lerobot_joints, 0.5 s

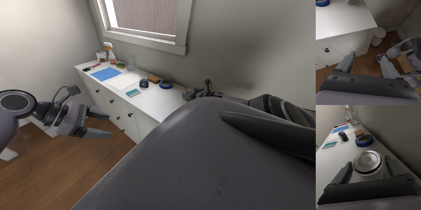R joints 122 130 -139 92 -17 11 -98, 328 -667 850, 91 -22 -34, -24 -97 -2, 94. L joints 68 1 -61 74 -84 83 -53, 405 -120 975, -34 -61 -72, -87 49 1, 76. Torso joints 360. Camera 111 -64 1289, 47 -57 -68, -77 -64 0
{"right_j1.pos": 121.8, "right_j2.pos": 129.6, "right_j3.pos": -138.6, "right_j4.pos": 91.5, "right_j5.pos": -17.0, "right_j6.pos": 10.9, "right_j7.pos": -97.8, "right_grip.pos": 100, "left_j1.pos": 68.5, "left_j2.pos": 1.4, "left_j3.pos": -60.8, "left_j4.pos": 74.0, "left_j5.pos": -83.7, "left_j6.pos": 83.2, "left_j7.pos": -53.1, "left_grip.pos": 81, "t1.pos": 359.5}

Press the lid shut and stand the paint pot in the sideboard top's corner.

{"right_j1.pos": 94.0, "right_j2.pos": 134.6, "right_j3.pos": -121.2, "right_j4.pos": 104.9, "right_j5.pos": -15.4, "right_j6.pos": 11.7, "right_j7.pos": -90.1, "right_grip.pos": 100, "left_j1.pos": 68.5, "left_j2.pos": 1.4, "left_j3.pos": -60.8, "left_j4.pos": 74.0, "left_j5.pos": -83.7, "left_j6.pos": 83.2, "left_j7.pos": -53.1, "left_grip.pos": 81, "t1.pos": 359.6}
